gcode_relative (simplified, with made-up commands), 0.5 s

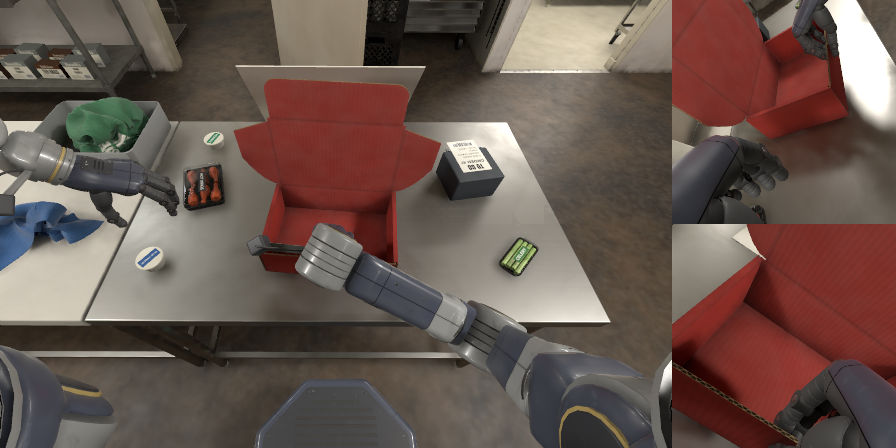R 387 33 60, -6 9 -99, 99 -9 -7, 0, tips 14 39 125, 20 52 125, 4 53 124, -13 52 122, -28 51 109. L 438 359 154, 0 -1 -100, -35 94 -1, 75, tips 15 -2 124, 21 -92 125, 4 -92 125, -13 -92 121, -27 -90 109. Base. Head 0 55. Camera 105 2 605, 57 0 -82, 0 -100 0

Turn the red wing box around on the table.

T1 G91 G1 X5.5 Y13.7 Z0.1 A-0.1 B0.0 C-8.0 S0.0
T2 G91 G1 X0.0 Y0.0 Z0.0 A0.0 B0.0 C0.0 S75.4
